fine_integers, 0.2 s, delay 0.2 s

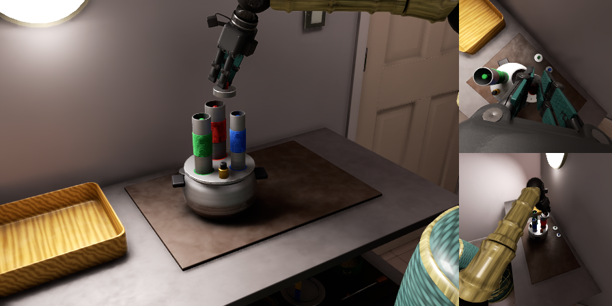R 800 -81 348, 40 12 -91, 29 -96 0, 17. Base. Camera -68 653 702, 67 -59 -45, -66 -75 -2
80023,-8110,34812,-29764,-4362,-6584,1654,0,0,0

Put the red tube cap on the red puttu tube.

80035,-6997,34413,-29763,-4358,-6583,0,3,1,1
